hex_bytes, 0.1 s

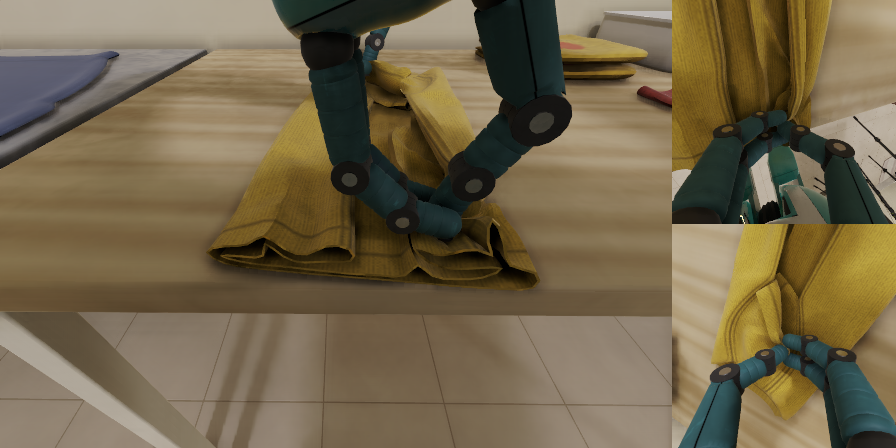R 36 76 402, 33 94 -6, -90 29 -33, 0, tips 0 -4 141, 12 7 144, -12 6 144. L 56 90 122, 33 94 -6, 93 -34 -16, 0, tips 0 2 141, 12 -5 144, -12 0 142. Base. Head 0 40. Camera 897, 0 64 76, 100 0 0

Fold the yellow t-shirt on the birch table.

7FD80B7F581B80A803FFF8008008008008008008008008007FC7E97E97EE80180BFFF800800800800800800800800800800800800800800
